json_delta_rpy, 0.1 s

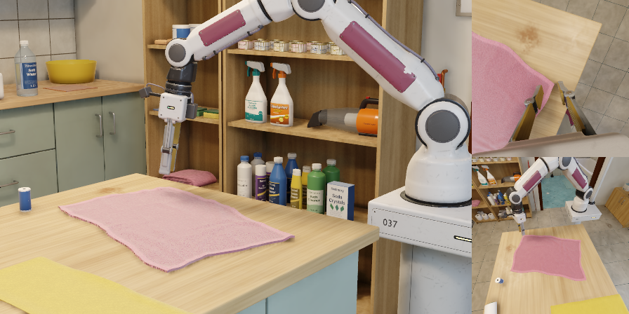R 300 -580 922, 11 -10 -99, -86 -51 -5, 36. Camera 1535 660 1331, -75 -62 -22, -64 77 0

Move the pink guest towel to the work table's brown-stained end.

{"arm": {"position": {"x": 0.1, "y": -0.5, "z": -5.1}, "rotation": {"roll": 0.3, "pitch": 0.0, "yaw": 0.0}}}
